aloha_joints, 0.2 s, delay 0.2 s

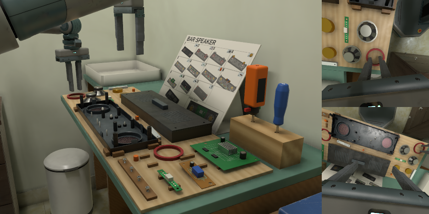R joints 107 7 -88 80 -74 96 -106, 606 56 1036, 0 0 -100, 0 100 0, 128. L joints 88 65 -89 120 89 -89 -28, 504 359 850, 0 0 -100, -99 -12 0, 25. Torso joints 609. Base. Camera 97 -878 1167, 54 78 -31, 82 -57 -1
[1.534, 1.135, -1.562, 2.093, 1.545, -1.559, -0.494, 0.19, 1.869, 0.119, -1.544, 1.392, -1.291, 1.682, -1.849, 1.00, 0.609, 0.000, 0.000, 0.000]

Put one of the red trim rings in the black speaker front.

[1.484, 1.130, -1.579, 2.091, 1.491, -1.516, -0.489, 0.19, 1.869, 0.119, -1.544, 1.392, -1.291, 1.682, -1.848, 1.00, 0.609, 0.000, 0.000, 0.000]
